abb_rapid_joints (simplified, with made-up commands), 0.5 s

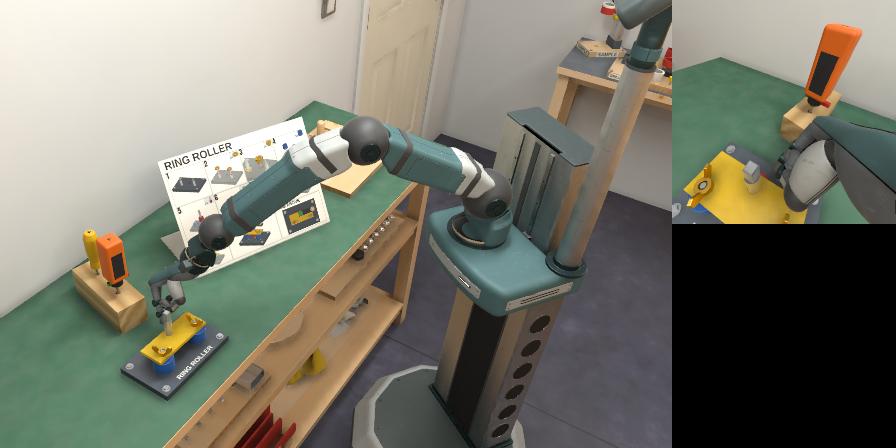R joints 11 55 74 16 52, 779 -104 73, 25 44 -86, 61 -76 -21, 0, tips 21 45 81, 17 47 124, 6 43 74. Torso joints 670. Base. Camera 916 920 1133, -37 -70 -62, -91 42 7
MoveAbsJ [11.1,55.2,74.0,15.7,52.5], v10, fine, tool0;
g_MoveTo 0.0;
Set_thumb [21.4,44.5,80.5];
Set_index [17.3,47.4,124.3];
Set_middle [6.4,43.3,74.4];
Set_torso [669.6];
Set_base [0.0,0.0,0.0];

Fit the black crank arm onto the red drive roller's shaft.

MoveAbsJ [10.5,57.4,73.8,13.8,52.5], v50, fine, tool0;
Set_thumb [21.4,44.6,80.6];
Set_index [17.1,47.4,124.8];
Set_middle [6.6,43.2,74.5];
